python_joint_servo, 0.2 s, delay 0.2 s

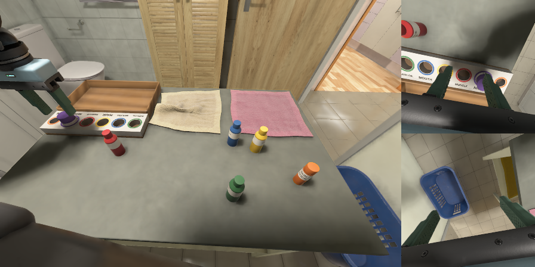R joints 28 113 22 95 114 -102 13, 420 -514 216, 0 0 -100, 0 100 0, 110. L joints 145 77 -94 107 -80 104 -140, 450 441 120, 0 0 -100, -15 99 0, 56. Torso joints 298. Base. Head 11 49. Camera 224 16 375, 65 13 -75, 20 -98 0
right.servo_j([0.491, 1.965, 0.381, 1.657, 1.994, -1.785, 0.229])
right.gripper.move(0.110)
left.servo_j([2.524, 1.340, -1.633, 1.866, -1.404, 1.822, -2.451])
left.gripper.move(0.056)
torso.move(0.298)
base.move(0.000, 0.000, 0.000)
head.move(0.199, 0.852)

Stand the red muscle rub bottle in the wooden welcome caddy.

left.servo_j([2.515, 1.213, -1.591, 2.033, -1.312, 1.791, -2.148])
left.gripper.move(0.057)
head.move(0.197, 0.852)
